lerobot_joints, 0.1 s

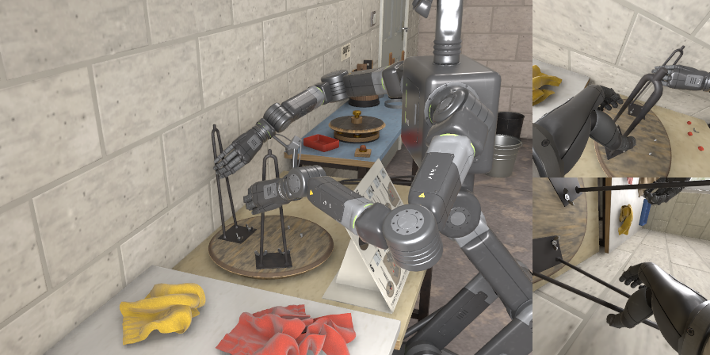R joints 72 51 -85 103 40 -30 -29, 588 -168 245, 81 -16 -57, 13 99 -9, 71, tips 15 4 124, 21 89 126, 4 90 125, -12 90 122, -27 88 109. L joints 43 53 -57 118 55 -36 80, 444 65 251, -7 -82 -57, -100 2 9, 71, tips 15 -4 124, 21 -90 126, 4 -90 126, -13 -90 122, -27 -92 108. Torso joints 330. Base. Camera 381 1360 818, 5 -93 -37, -100 -4 -4
{"right_j1.pos": 72.1, "right_j2.pos": 51.0, "right_j3.pos": -85.5, "right_j4.pos": 103.0, "right_j5.pos": 39.8, "right_j6.pos": -29.6, "right_j7.pos": -29.0, "right_grip.pos": 73, "right_thumb_x.pos": 14.9, "right_thumb_y.pos": 3.8, "right_thumb_z.pos": 124.1, "right_index_x.pos": 20.6, "right_index_y.pos": 89.0, "right_index_z.pos": 125.7, "right_middle_x.pos": 4.0, "right_middle_y.pos": 89.6, "right_middle_z.pos": 125.4, "right_ring_x.pos": -12.0, "right_ring_y.pos": 90.3, "right_ring_z.pos": 122.0, "right_little_x.pos": -27.1, "right_little_y.pos": 88.3, "right_little_z.pos": 109.4, "left_j1.pos": 43.0, "left_j2.pos": 52.7, "left_j3.pos": -57.0, "left_j4.pos": 117.8, "left_j5.pos": 55.3, "left_j6.pos": -36.0, "left_j7.pos": 80.0, "left_grip.pos": 74, "left_thumb_x.pos": 14.7, "left_thumb_y.pos": -3.8, "left_thumb_z.pos": 124.2, "left_index_x.pos": 20.9, "left_index_y.pos": -89.7, "left_index_z.pos": 125.5, "left_middle_x.pos": 3.9, "left_middle_y.pos": -89.5, "left_middle_z.pos": 125.6, "left_ring_x.pos": -12.6, "left_ring_y.pos": -90.5, "left_ring_z.pos": 121.6, "left_little_x.pos": -27.3, "left_little_y.pos": -91.7, "left_little_z.pos": 108.3, "t1.pos": 330.1, "forward.pos": 0.0, "left.pos": 0.0, "turn_left.pos": 0.0}

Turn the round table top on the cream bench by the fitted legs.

{"right_j1.pos": 72.2, "right_j2.pos": 49.4, "right_j3.pos": -86.5, "right_j4.pos": 98.7, "right_j5.pos": 41.3, "right_j6.pos": -27.0, "right_j7.pos": -31.0, "right_grip.pos": 64, "right_thumb_x.pos": 14.9, "right_thumb_y.pos": 10.8, "right_thumb_z.pos": 124.1, "right_index_x.pos": 20.6, "right_index_y.pos": 85.0, "right_index_z.pos": 125.7, "right_middle_x.pos": 4.0, "right_middle_y.pos": 84.1, "right_middle_z.pos": 125.4, "right_ring_x.pos": -12.0, "right_ring_y.pos": 85.8, "right_ring_z.pos": 122.0, "right_little_x.pos": -27.6, "right_little_y.pos": 85.3, "right_little_z.pos": 109.4, "left_j1.pos": 41.7, "left_j2.pos": 49.8, "left_j3.pos": -57.4, "left_j4.pos": 117.1, "left_j5.pos": 50.9, "left_j6.pos": -36.6, "left_j7.pos": 82.2, "left_grip.pos": 65, "left_thumb_x.pos": 14.7, "left_thumb_y.pos": -9.8, "left_thumb_z.pos": 124.2, "left_index_x.pos": 20.9, "left_index_y.pos": -84.7, "left_index_z.pos": 125.6, "left_middle_x.pos": 3.9, "left_middle_y.pos": -84.0, "left_middle_z.pos": 125.6, "left_ring_x.pos": -12.6, "left_ring_y.pos": -85.0, "left_ring_z.pos": 121.6, "left_little_x.pos": -27.3, "left_little_y.pos": -86.2, "left_little_z.pos": 109.3, "t1.pos": 330.4, "forward.pos": 0.1, "left.pos": 0.1, "turn_left.pos": 0.0}
